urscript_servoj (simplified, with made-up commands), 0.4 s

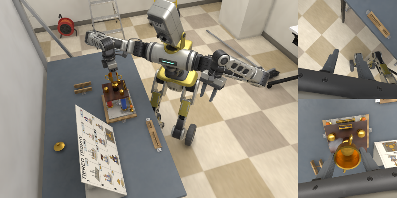R joints 128 60 -93 113 -59 109 -78, 340 -248 265, 0 1 -100, 69 72 1, 57. L joints 120 72 -73 120 -67 110 37, 333 288 293, 29 -9 -95, -29 -96 0, 42. Torso joints 274. Base. Camera 1137 366 1106, -61 -30 -73, -41 91 -4
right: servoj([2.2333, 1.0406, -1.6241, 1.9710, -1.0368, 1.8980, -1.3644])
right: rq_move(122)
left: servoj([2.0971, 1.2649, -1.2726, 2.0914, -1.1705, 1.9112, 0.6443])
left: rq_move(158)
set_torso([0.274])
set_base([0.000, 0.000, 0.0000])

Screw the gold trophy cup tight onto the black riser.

right: servoj([2.3415, 1.0350, -1.7606, 1.9697, -1.0133, 1.8545, -0.4945])
right: rq_move(145)
left: servoj([2.0957, 1.2649, -1.2736, 2.0941, -1.1718, 1.9093, 0.6456])
set_base([0.000, 0.000, 0.0001])
